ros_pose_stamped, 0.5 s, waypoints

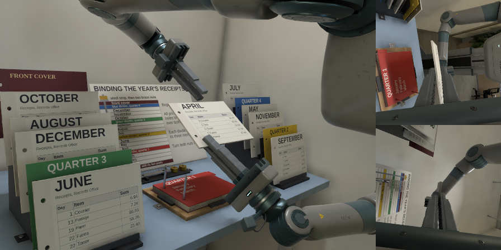R 396 109 184, 77 36 53, -54 -8 83, 4. L 543 35 281, -77 -29 -57, -57 -9 82, 14. Base. Camera -177 580 383, 80 -57 -21, -56 -82 10
right_pose: {position: {x: 0.3962, y: 0.1087, z: 0.1844}, orientation: {x: 0.227, y: 0.426, z: 0.699, w: 0.528}}
right_gripper: {position: 0.0037}
left_pose: {position: {x: 0.5428, y: 0.0348, z: 0.2811}, orientation: {x: 0.697, y: -0.546, z: -0.240, w: 0.399}}
left_gripper: {position: 0.0137}
base: {forward: 0.0000, left: 0.0000, turn_left: 0.000}

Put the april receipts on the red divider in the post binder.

right_pose: {position: {x: 0.4109, y: 0.1115, z: 0.1059}, orientation: {x: 0.390, y: 0.586, z: 0.589, w: 0.396}}
right_gripper: {position: 0.0000}
left_pose: {position: {x: 0.4170, y: 0.1027, z: 0.2398}, orientation: {x: 0.752, y: -0.597, z: -0.019, w: 0.279}}
base: {forward: -0.0001, left: 0.0002, turn_left: 0.000}
